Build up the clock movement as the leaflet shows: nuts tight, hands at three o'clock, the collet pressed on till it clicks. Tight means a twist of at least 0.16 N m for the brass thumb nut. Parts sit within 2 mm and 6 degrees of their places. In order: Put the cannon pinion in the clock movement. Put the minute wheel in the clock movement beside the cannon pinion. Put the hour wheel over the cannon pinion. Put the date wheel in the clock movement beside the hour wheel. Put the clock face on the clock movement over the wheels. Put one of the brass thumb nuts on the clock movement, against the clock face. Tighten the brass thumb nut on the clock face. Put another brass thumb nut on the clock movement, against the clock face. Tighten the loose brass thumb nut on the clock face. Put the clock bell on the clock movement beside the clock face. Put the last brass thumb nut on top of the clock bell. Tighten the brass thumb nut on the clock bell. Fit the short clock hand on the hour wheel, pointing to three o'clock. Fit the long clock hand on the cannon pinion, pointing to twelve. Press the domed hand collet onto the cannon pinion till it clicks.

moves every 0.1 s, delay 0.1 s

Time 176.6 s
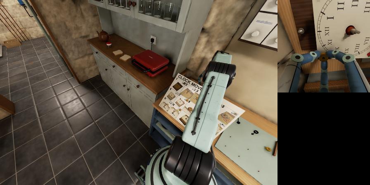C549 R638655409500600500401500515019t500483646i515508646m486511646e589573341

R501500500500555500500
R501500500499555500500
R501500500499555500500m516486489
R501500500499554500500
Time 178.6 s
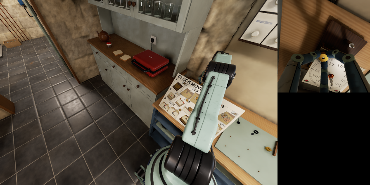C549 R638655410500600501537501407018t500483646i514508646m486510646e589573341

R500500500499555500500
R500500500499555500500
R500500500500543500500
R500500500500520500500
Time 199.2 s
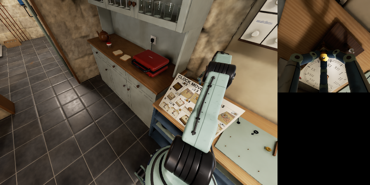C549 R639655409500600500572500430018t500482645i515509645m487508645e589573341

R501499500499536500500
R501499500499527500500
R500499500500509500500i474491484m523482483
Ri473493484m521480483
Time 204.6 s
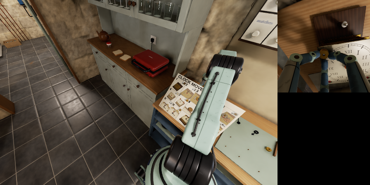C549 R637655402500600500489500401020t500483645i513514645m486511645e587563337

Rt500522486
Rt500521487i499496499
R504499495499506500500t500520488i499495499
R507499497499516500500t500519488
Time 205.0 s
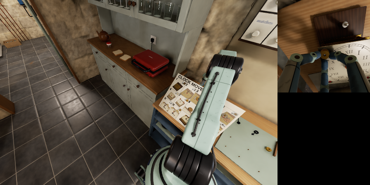C549 R637655403500600500486500401020t500484644i513515645m486511645e587564337

R509499498500520500500t500518489i499494499
R509499498500518500500t500517490i498493498
R507499496500513500500t500515491i498491497
R505499493500506499500t500513492i497490497
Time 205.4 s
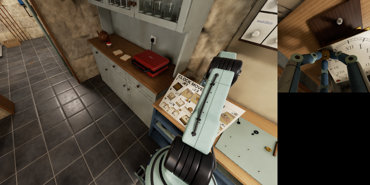C549 R639655403499600500462500408020t500486643i515516646m486511645e589566338

R503499491t500512493i496489497
R501499490t500511494i495489497
R500499490t500512494i494490496
R499500490t500512494i493492496
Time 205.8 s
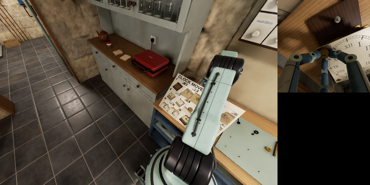C549 R639655402500600501461501408021t500481645i516511645m486511645e587563337

R499500490i492493496
R499501491t500515493
R498501491
R497501490i492496496
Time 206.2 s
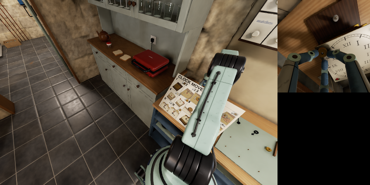C549 R638655401501600501461501408022t500476646i514508644m486511645e587561336

R496501490t500519492i493497496
R496502490i496500498
Rt500522491i502505502
Ri505506503
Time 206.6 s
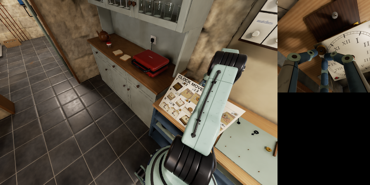C549 R637654400501600501461501408019t500474647i507507641m486511645e586559335

Rt500524490i505505503
Rt500525489
hold
Rt500526488
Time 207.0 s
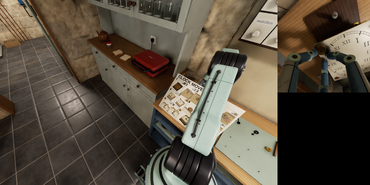C549 R636654400501600501461501408023t500476647i512511644m486511645e586559335

hold
Rt500525487
R500501492
hold
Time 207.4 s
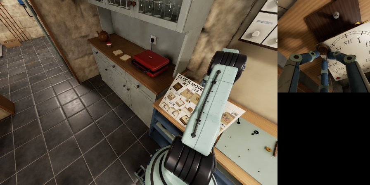C549 R636655399500600500461500408013t500490641i512511644m486511645e586559336

Rt500510493
R501498500t500488506i507502501m494503501
R497496506t500477511i508502502m492502501
R497489504500498500500t500477510i508501502m493502501
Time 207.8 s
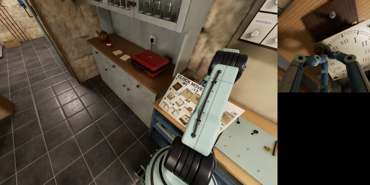C549 R636654399500600500460500408018t500491640i517513645m482513646e585559336

R501479498501496499500t500481507
R510481484504487495500t500491503i503500501m498500501
R519492467507473489500t500497501
R524499456508464485500
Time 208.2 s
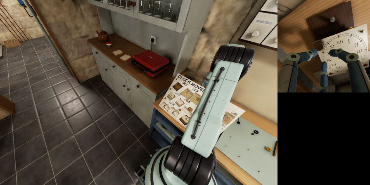C549 R640647392508599507482508402036t500473647i521513647m478513647e583547329

R525501454506462483500t500501500
R526502455503463483500i501500500
R527502456500463482500
R529503456496463482500
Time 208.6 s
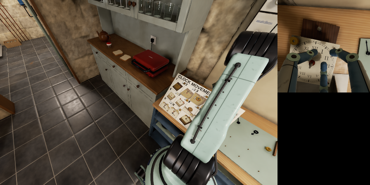C549 R652648373525594522541510409035t500474647i522513647m478513647e583535317

R529503458493464484500
R530503458490465485500
R532502458488465485500
R531503460486465486500
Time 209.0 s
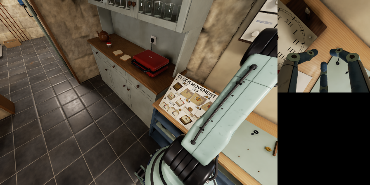C549 R666649354534591525581485443036t500474647i523513647m478513647e589532309

R531504460484466488500
R532504459482466489500
R531504459482466491500
R529505459482466494500
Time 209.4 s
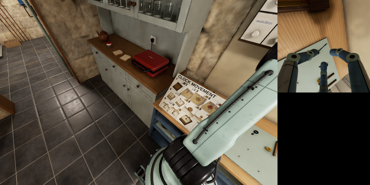C549 R680650336537591521593463496036t500474647i523513647m478513647e597534302

R528507458481465496500
R526507458482465499500
R525509456483465502500
R523510455484465506500
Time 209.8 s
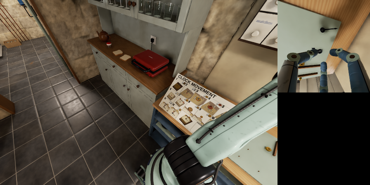C549 R692654317529595513578468554036t500474647i523513647m478513647e607540294

R520511455485465509500
R519512455487465511500
R519513454489464513500
R516515462492471511500
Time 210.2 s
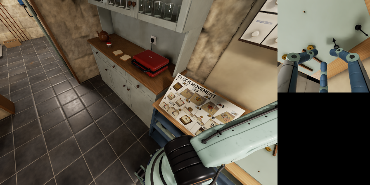C549 R700659296508600504541493591036t500474647i523513647m478513647e620553285

R510518474495480508500
R505514488497490504500
R501507497
hold
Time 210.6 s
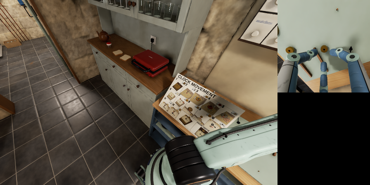C549 R702665289499600500523500597036t500474647i523513647m478513647e625562282

hold
hold
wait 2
R501501500
hold
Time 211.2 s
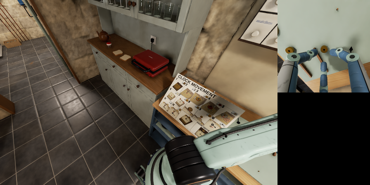C549 R702665289500600500523500597036t500474647i523513647m478513647e626562282

hold
R500501501
R499509501
R498517501
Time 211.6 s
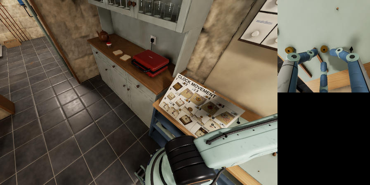C549 R702667289500600500523500597036t500474647i523513647m478513647e626563282

R498519501
R499518500
R500514500
R500509500
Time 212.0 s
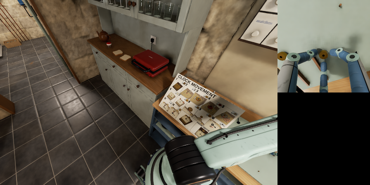C549 R702674290500600500523500597036t500474647i523513647m478513647e628567283

R500504500
R500502500
hold
hold
Rt500505500i495498500m505497500
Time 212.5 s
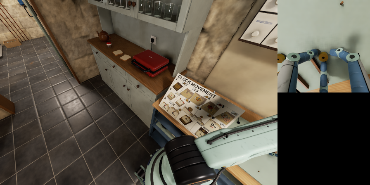C549 R702676290500600500523500597035t500474647i523513647m478513647e628568283

hold
Rt500505500i495498500m505497500
Rt500505500i495497500m505497500
Rt500505500i496497500m505497500
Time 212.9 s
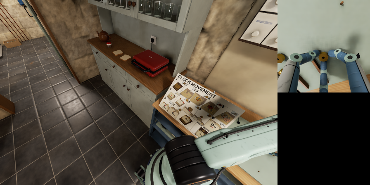C549 R702676290500600500523500597024t500480647i517510647m483510647e628568283

Rt500506500i495497500m505497500
Rt500503498i497498498m504498498
Rt500507496i491495495m509495495
Rt500511494i486492492m515491491
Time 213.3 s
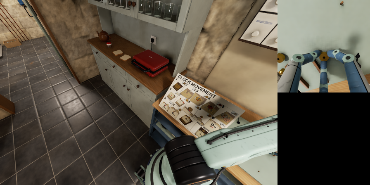C549 R702676290500600500523500597020t500482647i516509647m485509647e628568283

Rt500512494i484491491m516491490
Rm515491491
R500498500m515492492
R500493500
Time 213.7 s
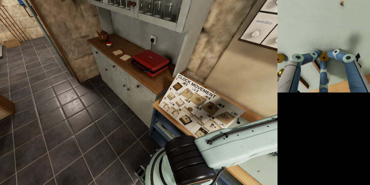C549 R702675290500600500523500597018t500483646i515509646m486508646e628567283

R500486500m515493492
R500479500
R500477500
R500485499
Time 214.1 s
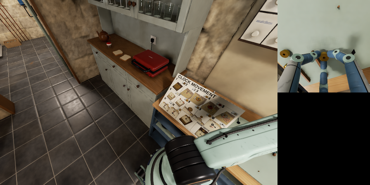C549 R702667290500600500523500597018t500483646i515509646m486508646e626563283

R500495500
hold
hold
R494495510502493495500
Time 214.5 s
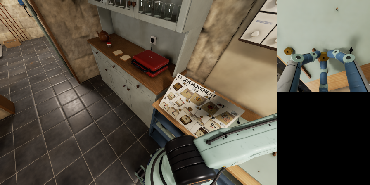C549 R702666290500600500523500597018t500483646i515509646m486508646e625562283

R487488521503487489500
R482482530503482485500
R479481537503478484500
R478481539501476484500
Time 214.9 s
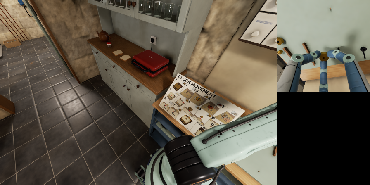C549 R695660302520598507496494600018t500483646i515509646m486508646e614546288

R477482540500475484500
R476484541499476486500
R477486541497476487500
R477488543496475490500t500511495i485490491m515494492
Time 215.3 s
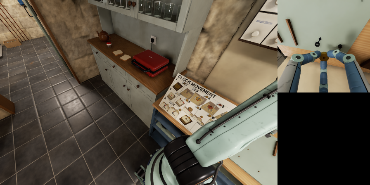C549 R685652321537592515459502591018t500483646i515509646m486508646e601535296

R477491543495475493500
R478493542494476496500
R478494544492475498500
R478494544491475501500
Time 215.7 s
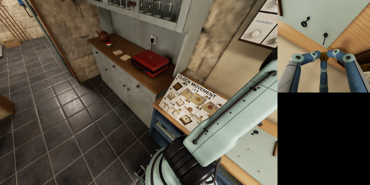C549 R675649340537591520428514568018t500483646i516509646m486508646e593532304

R478495544489475504500
R479496545487475507500
R479496545486474511500
R480495544486474514500
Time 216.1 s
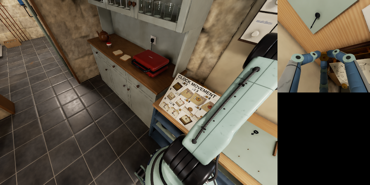C549 R665647360521597513407515533018t500483646i516509646m486508646e591537313

R481497543486475516500
R486504531490482512500
R491511518494489508500
R496508507498495504500i483492491
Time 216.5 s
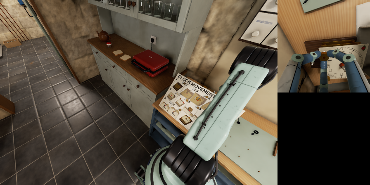C549 R658648373501600500400501503018t500483646i516509646m486508646e595551323

hold
hold
R500500500
hold
R502503501
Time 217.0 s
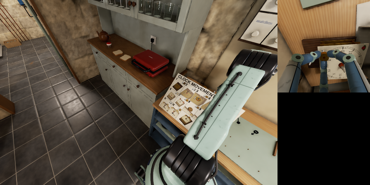C549 R658649374500600500400500502018t500483646i516509646m486508646e596552323

R503505501
R502507500
R501507500
R500505500
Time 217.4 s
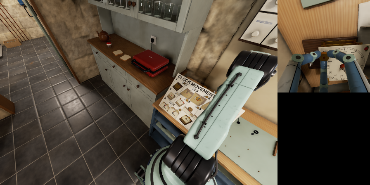C549 R659651374500600500400500502018t500483646i516509646m486508646e597554324

R500504500
hold
hold
hold
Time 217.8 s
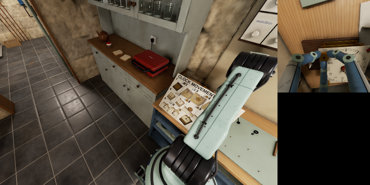C549 R659652374500600500400500502018t500483646i516509646m486508646e597554324

R500501501
hold
R499501501
hold
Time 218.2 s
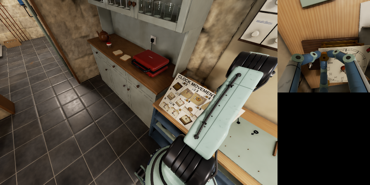C549 R659652374500600500400500502018t500483646i516509646m486508646e597554324

R499501500
R500501499
R500500498t501510496i483491490m515495493
R501500498
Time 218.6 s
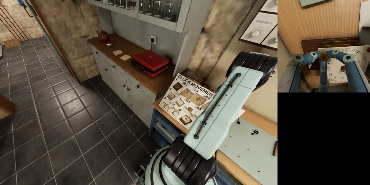C549 R658653374500600500400500502018t500483646i515509646m486508646e597554324

hold
R502500499
hold
R502500500
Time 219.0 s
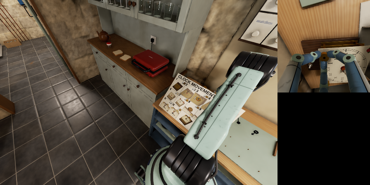C549 R659653374500600500400500502018t500484646i515510646m485509647e597554324

R502500501
R501500501
Rt501509496m516493492
R500500500
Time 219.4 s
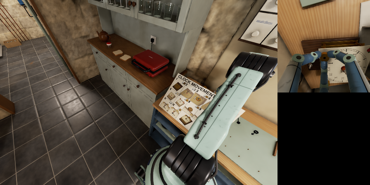C549 R659653374500600500400500502018t500484646i515510646m486510647e597555324

R500500499
hold
hold
R500502500
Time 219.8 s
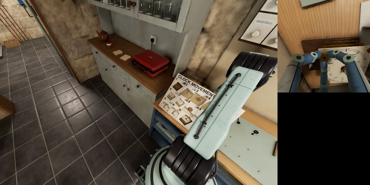C549 R659653374500600500400500502018t500484646i515510646m486510647e597554324

R500504500500501500500
R500503499500506500500
R501502499500514500500
R501501499500532500500
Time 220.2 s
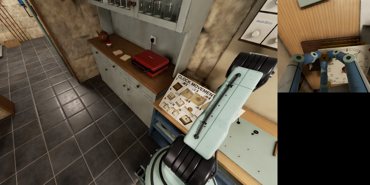C549 R659654374500600500401500513018t500484646i516510646m486510647e597555324

R501500499500549500500
R501500499499556500500
R500501499499557500500
R500501499500557500500t501508496i481492490m515491492
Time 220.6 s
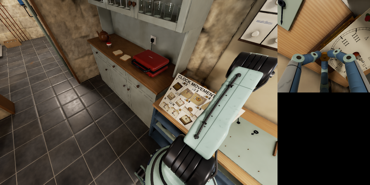C549 R659654374500600500440500580018t500484646i516509646m487511646e597554324

R500500499500559500500
R500500499499558500500
R500501499499557500500
R500501500500557500500
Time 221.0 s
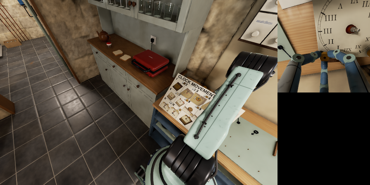C549 R658654374500600500524500597018t500484646i516510646m486510646e597554324

R500500500500558500500
R500500500500557500500
R500500500500557500500
R500500500499558500500
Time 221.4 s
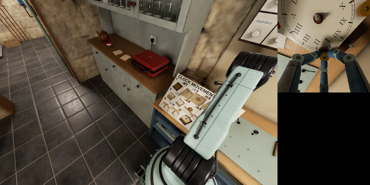C549 R658654374500600500590500543018t500483646i516509646m486509646e597554324

R500500500499557500500
R501500500500557500500
R501499501500557500500
R501499501500558500500t501510496i481493490m514494493
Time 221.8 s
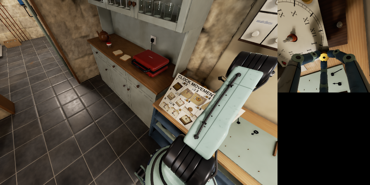C549 R658654374500600500591500459018t500483646i516509646m486508646e597554324

R501499501500558500500
R501499500499557500500
R501499500499558500500
R501499500500557499500t501510495i481492489m515494492
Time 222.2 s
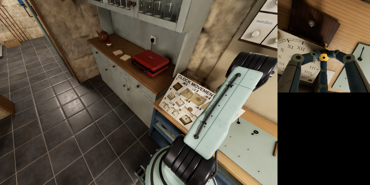C549 R658654374500600500525500403018t500483647i515509646m485508647e597554324

R501499500500557499500
R502499500499557500500
R502499500499553500500t501510496i483492491
R501499500500533500500t501509496i483491490m517494492
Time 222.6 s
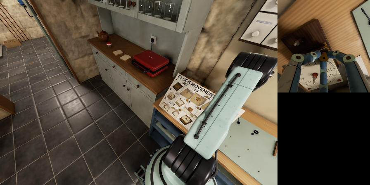C549 R658654374500600500443500418018t500483646i514510646m484508647e597555324

R501499500500511500500
Rt501509496i484490491m517494491
hold
Rt501506497i488493493m513495493
Rt500502499i495498498m505498498
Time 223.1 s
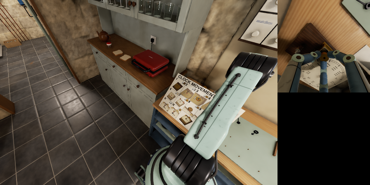C549 R658654374500600500435500424020t500483646i515511646m484509647e597555324

Rt500499500i501501500m499500500
Rt500497500i503502500m497501500
Rt500495500i504502500m496502500
Rt500492500i507503500m494504499
Ri505501500
Ri504500500m497502499
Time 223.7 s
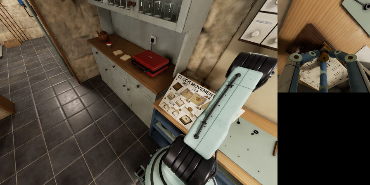C549 R659654374500600500436500423032t500477646i520514646m479512647e597555324

R499500500500499500500m500501500
R499500499500493500500
R500499499500484500500
R500498499500468500500
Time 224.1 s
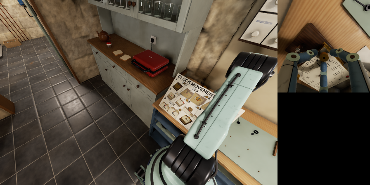C549 R658654374500600500442500419036t500474646i522513646m477513646e597554324

R500496499500454500500
R500495500501448500500
R500496500501447500500
R500496500500446500500
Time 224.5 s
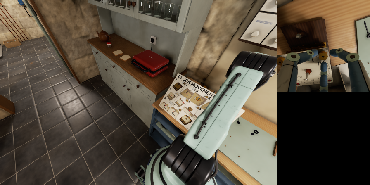C549 R658652374500600500507500400036t500474646i522513646m478513646e597553324

R500496500500446500500
R500498500501446500500
R500500500501446500500
R500500500500446500500
